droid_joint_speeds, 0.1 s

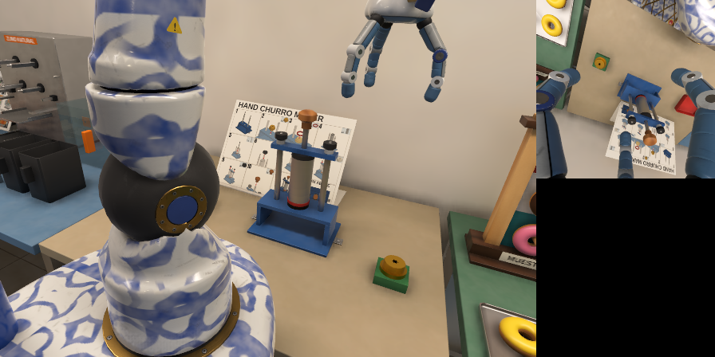R joints 31 -1 4 99 0 82 -111, 377 -166 433, 0 0 -100, 11 99 0, 122, tips 0 -69 147, 60 35 147, -60 35 147. Torso joints 579. Base. Camera -162 -204 511, 83 34 -44, 40 -91 5

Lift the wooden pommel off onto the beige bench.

[-0.17, 0.15, 0.16, -0.09, -0.03, -0.05, 0.54, 0.25, 0.000, 0.016, 0.000, -0.025, -0.014, 0.000, 0.025, -0.014, 0.000, 0.000, 0.000, 0.000, 0.00]
